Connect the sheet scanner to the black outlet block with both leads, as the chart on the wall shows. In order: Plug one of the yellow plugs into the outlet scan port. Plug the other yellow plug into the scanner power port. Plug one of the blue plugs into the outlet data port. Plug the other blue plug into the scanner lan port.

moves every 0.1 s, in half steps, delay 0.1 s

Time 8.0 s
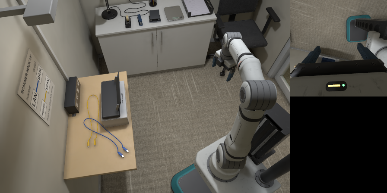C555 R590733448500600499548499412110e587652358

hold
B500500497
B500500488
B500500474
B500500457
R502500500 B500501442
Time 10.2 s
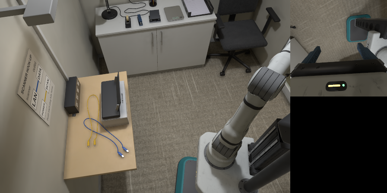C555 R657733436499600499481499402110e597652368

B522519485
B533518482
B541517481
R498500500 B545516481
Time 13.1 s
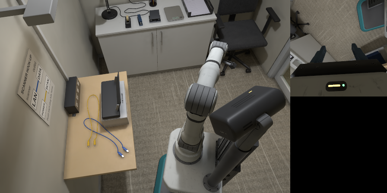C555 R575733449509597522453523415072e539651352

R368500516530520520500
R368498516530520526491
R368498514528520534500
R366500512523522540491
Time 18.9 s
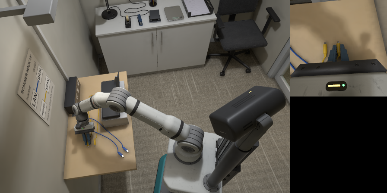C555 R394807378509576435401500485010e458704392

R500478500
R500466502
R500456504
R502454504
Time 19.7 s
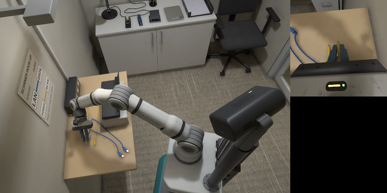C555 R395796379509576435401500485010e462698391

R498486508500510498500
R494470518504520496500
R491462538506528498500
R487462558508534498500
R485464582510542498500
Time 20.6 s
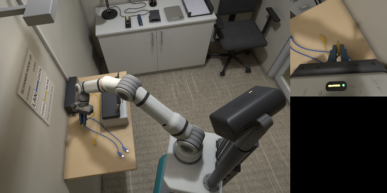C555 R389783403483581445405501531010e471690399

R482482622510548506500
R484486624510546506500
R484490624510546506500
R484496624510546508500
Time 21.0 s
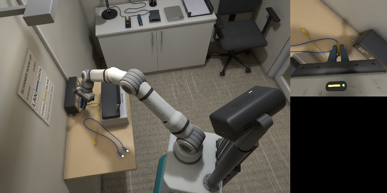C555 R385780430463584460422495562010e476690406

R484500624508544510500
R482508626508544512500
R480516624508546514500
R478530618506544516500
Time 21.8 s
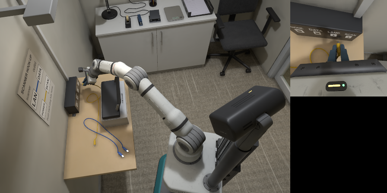C555 R376788481436576501476479595010e477705423

R487538536506512506500
R494522516504506504500
R498508504
hold
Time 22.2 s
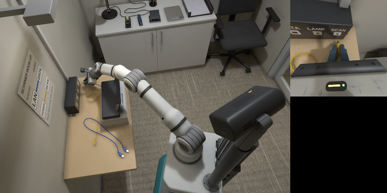C555 R373796489432573510487475596010e475713426

hold
R486500496
R474500492
R474500494
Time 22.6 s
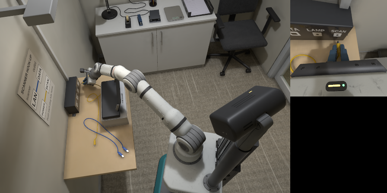C555 R371796489432573510487474596010e473715425

R482500498
R488498498
R488498498
R488500498
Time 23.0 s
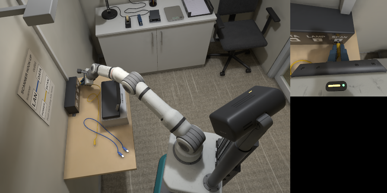C555 R367796488432573510487474596010e472718425

R488500498
R488500498
R486500496
R482500496
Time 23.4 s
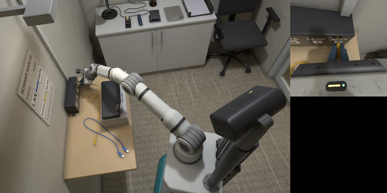C555 R366796488432573510487475596010e471719425

R476500496
hold
hold
R492500498
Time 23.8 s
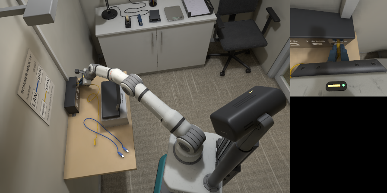C555 R365796488433574510487475596010e470721425

R496500498
R500500498
hold
R502500498
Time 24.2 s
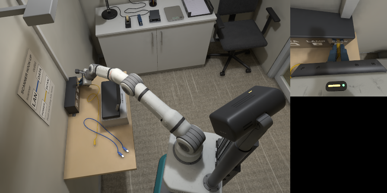C555 R365796488432573511487474596010e471720425

hold
hold
R500500498500500500512
R498500498
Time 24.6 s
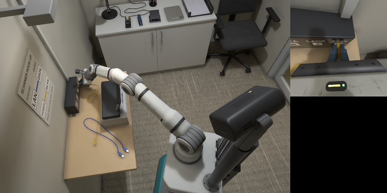C555 R365796488432572511488474596010e471720425

hold
hold
R506492500
R514486498
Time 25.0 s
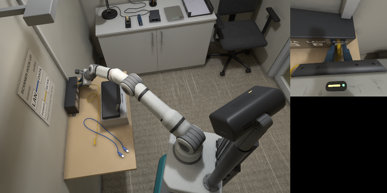C555 R365796488432572511488474596022e470720425

R526472496
R538460495
R548446493
R554444489500496498500
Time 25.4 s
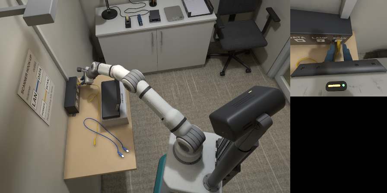C555 R371789487432572511488474596022e474711424

R544456481500484496500
R530472470498472494500
R521486450496460492500
R517490428494452490500
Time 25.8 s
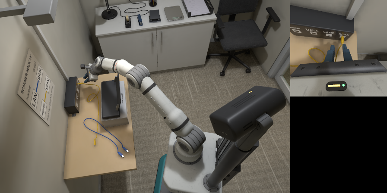C555 R380781480434575497469476592022e481699422

R515492412492450490500
R513498402492450492503
R511502394490450492500
R512504390490450492506
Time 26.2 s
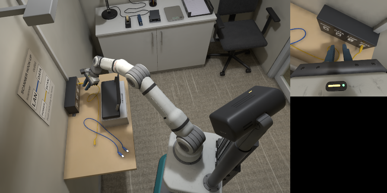C555 R383780462443578474440482578024e480698420

R514506388490448494500
R514508386488448494503
R514508384488450494500
R516510384488450494503
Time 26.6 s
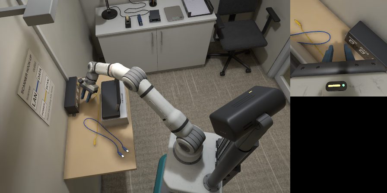C555 R386781438461577449415490551031e477698416

R520512384488450494500
R522514384488450494500
R522518386488450496500
R526520390488450496500
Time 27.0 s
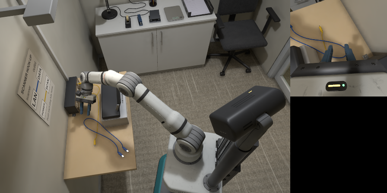C555 R391783414486573433402497517034e471699409

R529524394486450496500
R533528398484452496500
R537536411484458494500
R537538425484464494500
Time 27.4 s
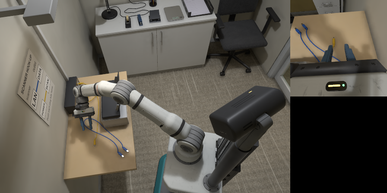C555 R398789391514566426402499481034e463703401

R533536444486474496500
R527528462488484496500
R516514482
R506504494
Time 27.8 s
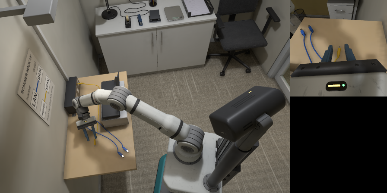C555 R404796380529557423406500465034e458708397

R500500500500500500500
R500500500
R500504500500500500490
R500520500
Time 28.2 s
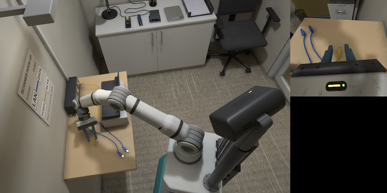C555 R404796380529557423406500465034e458709396

R500538500
R500542498
R502534496
R502524498
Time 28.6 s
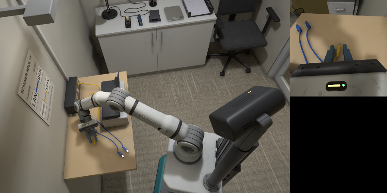C555 R404804380529557423406500465024e456713397

R500514500
R500506500
hold
R500504500500500500476
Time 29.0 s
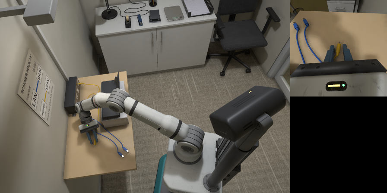C555 R405806380529557423406500465024e455715397

hold
hold
hold
hold
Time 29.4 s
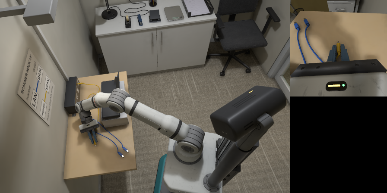C555 R405806380530557423407500464011e455715397

hold
R498500498
R498496498
R500484500
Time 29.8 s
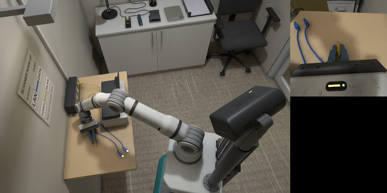C555 R404806380529557423407500464011e455715397

R500468502
R500458504
R500454504
R500462502
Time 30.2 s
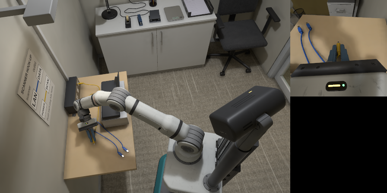C555 R404799380529557423406500465011e457711397

hold
R500496500
hold
hold
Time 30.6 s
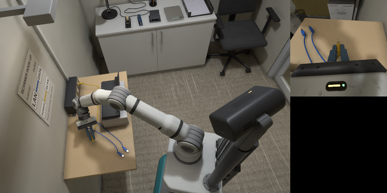C555 R404796380529557423406500465011e458709396

R486494514504506506500
R470486532506512512500
R455478547510518518500
R445476561512522522500
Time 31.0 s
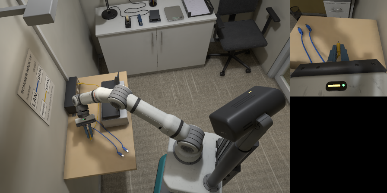C555 R400794385521561424405496470011e459708398

R439474573514526524500
R439472585516530526500
R443470593516530526500
R451470597516530524500
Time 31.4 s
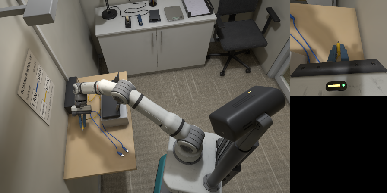C555 R386788402494570429403480488011e463705403

R461472601516530522500
R473474606516528518500
R484476608518526516500
R494478610518526514500
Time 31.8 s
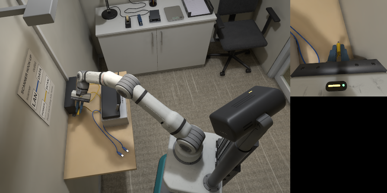C555 R378782427467576443407464507011e470703411

R504480610516524512500
R510484610514524512500
R516490610514526510500
R520494608514526510500
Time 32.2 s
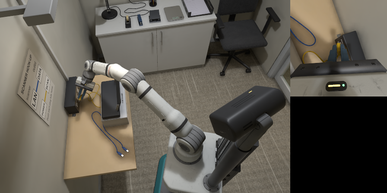C555 R379779448453577457412456518011e474702417

R527500606512526510500
R533506606510528508500
R539510603508530508500
R547512599506530508500
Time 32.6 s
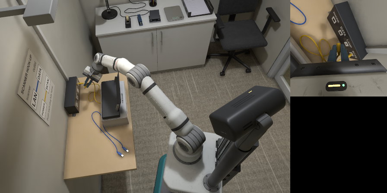C555 R387780474439576477422447533011e482701425

R557514591502532506500
R565512585498534506500
R577508571494536508500
R589502557490536508500
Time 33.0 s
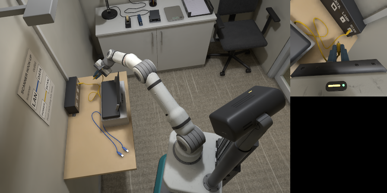C555 R400782493431572492436444552011e491698430

R595492541486534508500
R600484527484530508500
R600476513482528508500
R600468501482526508500
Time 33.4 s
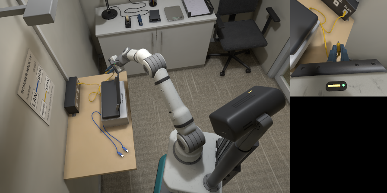C555 R419780499426568501452447570011e501692431

R600466487480524508500
R598470477480520508500
R596480467478520510500
R593492457476520510500
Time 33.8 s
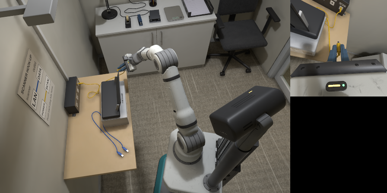C555 R441773496423563505469456584011e514680427

R581514445472516508500
R567536433468514506500
R545560429466510504500
R525572428466506504500
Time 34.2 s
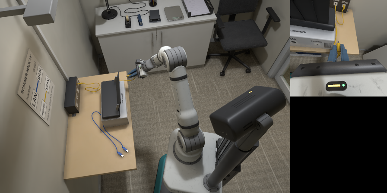C555 R458778484420559502483475595011e523674423

R509572436470504504500
R503564446474502502500
R499550458480500500500
R496536470486500500500
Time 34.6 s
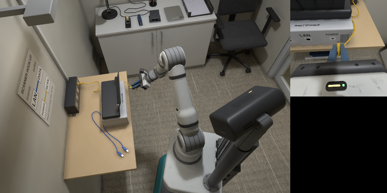C555 R460792471418557491486495599011e522678428

R496520482492500500500
hold
hold
hold
hold
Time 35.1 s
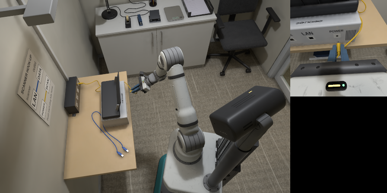C555 R459796468418557489486500599011e521681431

hold
R492498496
R482496492
R480496494
R484498496
R488500498
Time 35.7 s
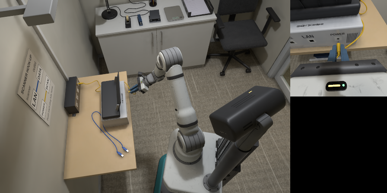C555 R456795467418557489486500599011e519681430

R488500498
R488500500
R490498500
R488498500
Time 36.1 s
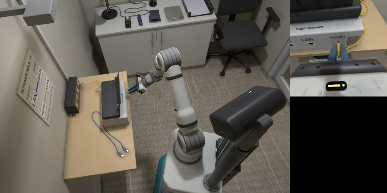C555 R454795466419557489486500599011e518681429

R486498498
R482500498
R478500498
R478500498
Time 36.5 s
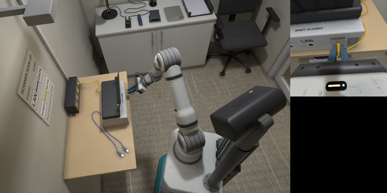C555 R453795466419558489486500599011e517681429

hold
R492498500
R498498500
R500498500
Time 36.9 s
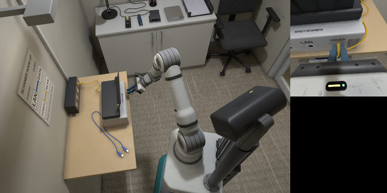C555 R452795466419558489486500599011e516681429

R502498502
hold
hold
R502498500502502500511
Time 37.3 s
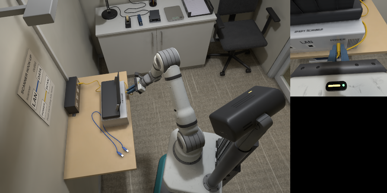C555 R452795466419557488486500599011e517681429

R500498500
R500498500500500500500
hold
R506496502
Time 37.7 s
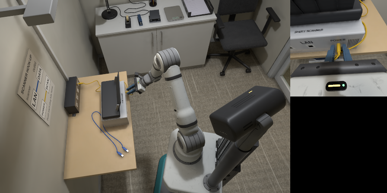C555 R452795466419557489486500599022e516681429

R516490502
R530480502
R544470505
R558458507
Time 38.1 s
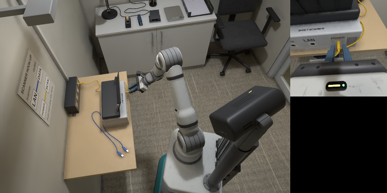C555 R456792467419557489486500599022e519679428

R564454505502498498500
R554460485506488494500
R539472461510476488500
R527478436512464482500
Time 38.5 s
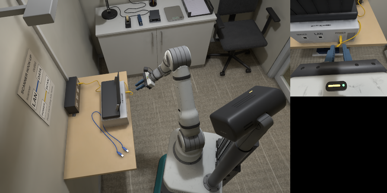C555 R469783465421560486481497598022e527672422

R521480418514456480500
R515486404512452480500
R507492398510450482500
R499496394508450482500
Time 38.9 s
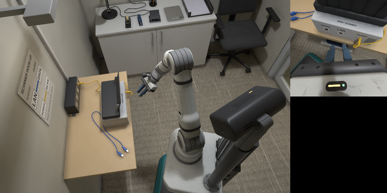C555 R473780447437572470450493586022e528665411

R496496392506450484504
R492498390506450484500
R490500392506448486506
R488500392504448488500
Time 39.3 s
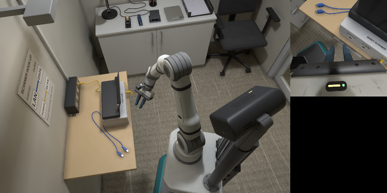C555 R472779421464581454418496557028e522659397

R485502396502448490500
R485502402502448492500
R483504408500448492504
R479504414498450492500
